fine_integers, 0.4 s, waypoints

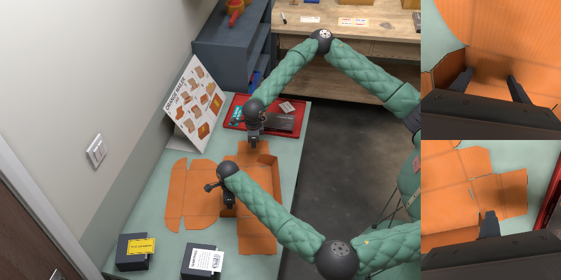R 787 -202 96, -1 0 -100, -1 -100 0, 0. L 893 46 15, 1 0 -100, -1 -100 0, 75. Base. Camera 817 922 1320, 10 -69 -72, -99 -4 -10
78694,-20189,9567,-31406,185,88,0,89253,4575,1489,-31415,127,-82,7495,0,0,0

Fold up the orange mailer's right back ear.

86004,-23398,5416,-31678,191,36,0,89237,4552,856,-31405,165,-82,7503,-3,3,3
